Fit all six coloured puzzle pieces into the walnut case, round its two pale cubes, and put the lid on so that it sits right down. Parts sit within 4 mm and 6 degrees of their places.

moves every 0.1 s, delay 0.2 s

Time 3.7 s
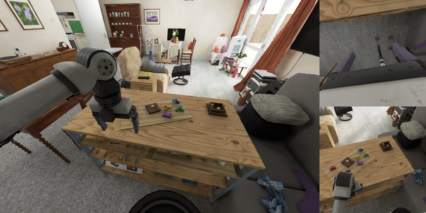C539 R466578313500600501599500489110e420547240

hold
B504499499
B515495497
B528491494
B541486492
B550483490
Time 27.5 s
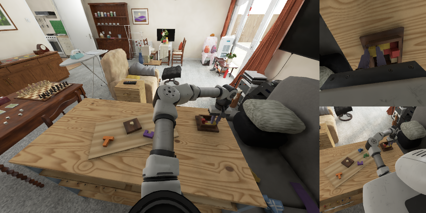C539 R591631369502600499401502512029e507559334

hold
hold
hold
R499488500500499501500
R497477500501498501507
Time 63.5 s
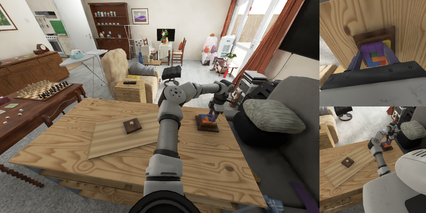C539 R591629379500600500488500401060e513560334

R500500500500500500510
R500500500500500500506
R500499500
hold
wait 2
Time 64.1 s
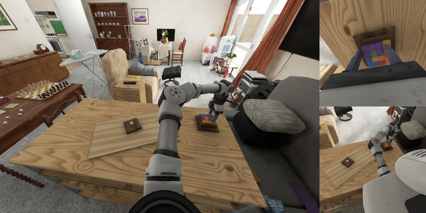C539 R591629379500600500488500401066e513560334

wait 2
R498490500
R493480499500499500469
R480482498500497500500
R466491498500496500500
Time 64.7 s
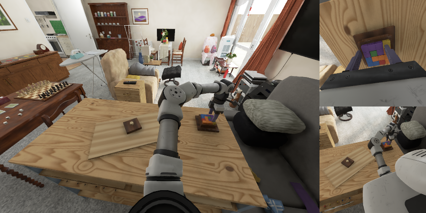C539 R590626379500600500488500401066e511557333

R452497498500494500500
R442499497500492500500
R438500496500491500500
R436501496499492500500e445493486
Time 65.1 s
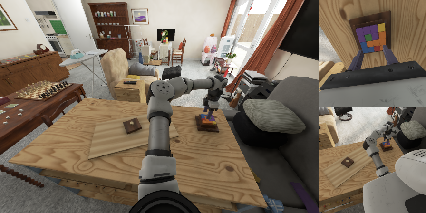C539 R573622378500600500496500400042e492552331

R436501496499492500500e447495483
R436501496499491500500
R436500496499491500500
R436501496499492501500e452507477
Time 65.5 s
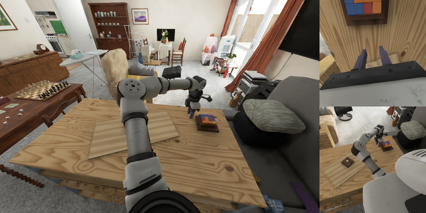C539 R545622377500600500509500400035e469548324

R436501496500492501500e454511476
R436501496500491500500
R436500496500491500500
R437500496499492500500
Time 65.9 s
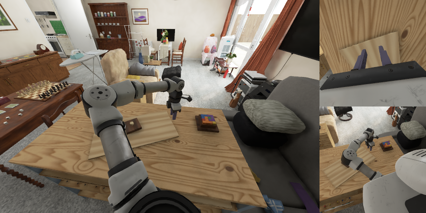C539 R517623375500600500522500402035e449550312

R436501496499492500500
R436501496500491501500
R436500496500491501500
R438501496500492500500
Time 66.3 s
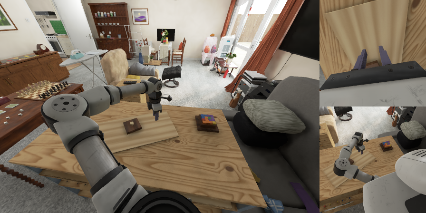C539 R489623373501600500534500406035e436550298

R443505497500493500500e483507478
R451509497500494501500e486510483
R467513498500496501500
R482515499
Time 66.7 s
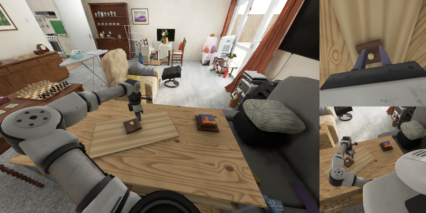C539 R463624372500600500545500411035e428552288

R492510500
hold
hold
hold
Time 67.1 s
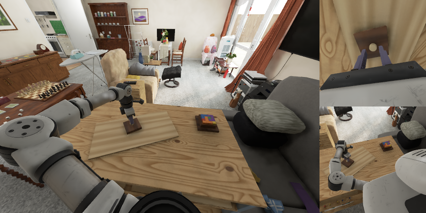C539 R455629372500600500547500412035e427555287

R502507499
R503513499500501500500
R502514499
R500512500500500500481
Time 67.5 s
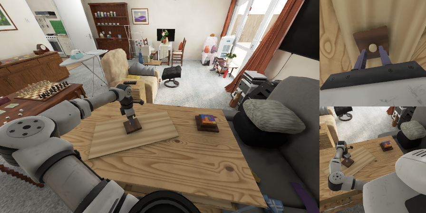C539 R456632372500600500547500412035e427556287

R500507500
R500503500
hold
hold
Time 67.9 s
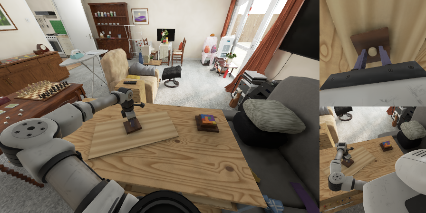C539 R456635371500600500547500412035e426557288

hold
hold
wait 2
R500488500
R500475500
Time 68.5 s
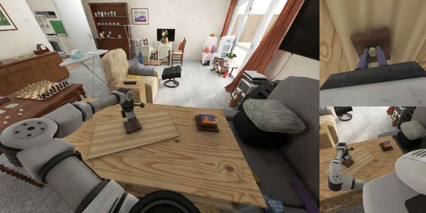C539 R456635371500600500547500412022e426557288

R502465500
R506462500499501500500
R519472501499503500500
R534486502500505500500e508496511
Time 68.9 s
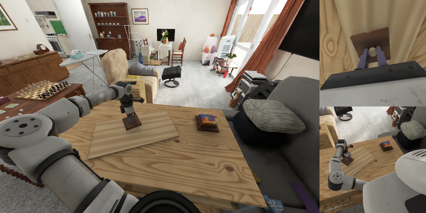C539 R457622371500600500546500411022e428551286

R549495503500507500500e507510519
R559500504500508500500e511511525
R564502504500509500500
R566502503500509500500
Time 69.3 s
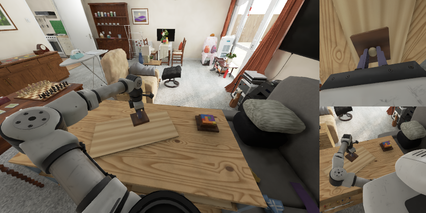C539 R477618372500600500538500407022e432552294

R566501503500509499500
R565501503500509499500
R565502504500509500500
R566502504500509500500
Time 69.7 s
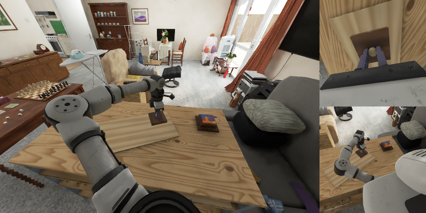C539 R506619374500600500524500403022e444551308

R566501503500509499500e539506531
R566501503501509499500e542507529
R566501503501509500500e546506527
R566501503500509500500
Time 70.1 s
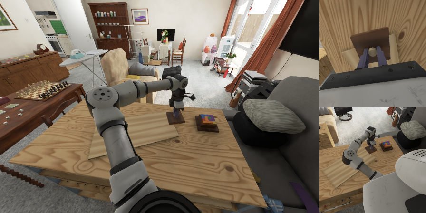C539 R535620375500600500511500401022e462553322

R565502504500509500500
R564502504501509500500
R562501503501508499500
R558501503501507499500
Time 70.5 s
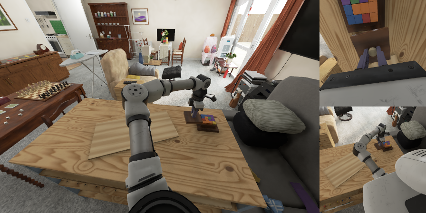C539 R564621376499600499497499400022e485556332

R543501502500506500500
R528500502500504500500
R513500501
hold
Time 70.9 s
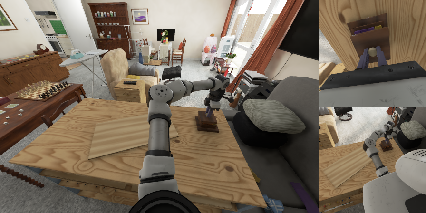C539 R583621377499600499488499401022e504559334

hold
R499499501
hold
R501501501500501500500
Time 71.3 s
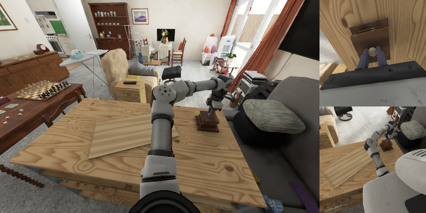C539 R584621377500600500488500401022e504559334

R501502501
R500502501
R500503501
R500506500
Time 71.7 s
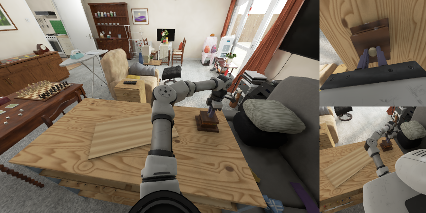C539 R584622378500600500487500401022e505560334

R500508500
R500509500
R500508500
R500505500
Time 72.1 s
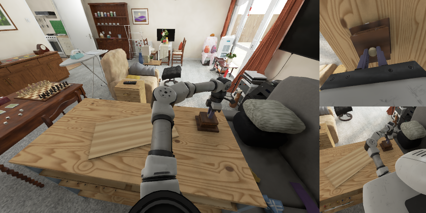C539 R584625378500600500487500401022e505561335

hold
hold
R500501500500500500510
R500501500500500500506
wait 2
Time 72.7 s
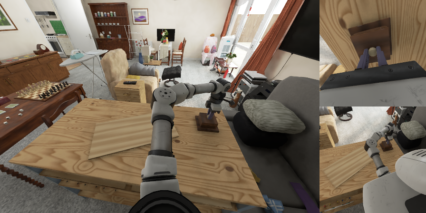C539 R585626378500600500487500401022e505562335

R500500500
hold
hold
hold
R500490500500500500540
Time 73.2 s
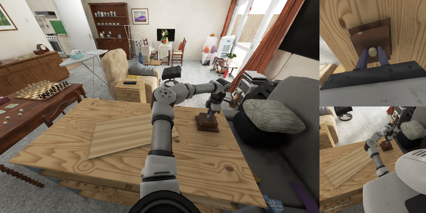C539 R585626378500600500487500401028e505562335

R499478499500500500540
R496466494500500500540
R492460487500500500540
R486459477500500500540
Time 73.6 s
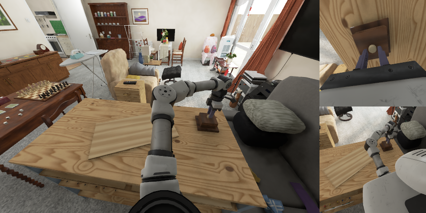C539 R584618377500600500487500401032e504557334

R480463468500500500533
R478466465
R480469467
R485477475e479489491
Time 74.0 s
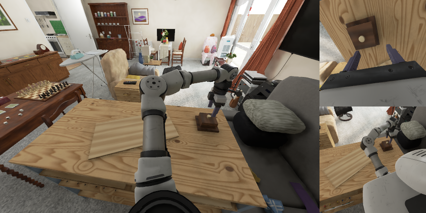C539 R576601364500600501487501401080e492546329

R490486484e487501498
R495494492
hold
hold
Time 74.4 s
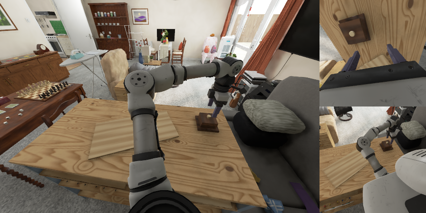C539 R571594357500600501487501401080e486543327

hold
hold
hold
hold
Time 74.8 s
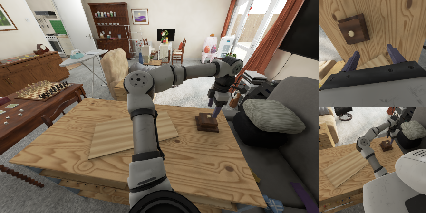C539 R571594356500600500487500401080e486543327

hold
hold
hold
hold
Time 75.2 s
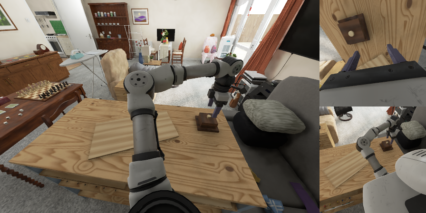C539 R571594356500600500487500401080e486543327

done
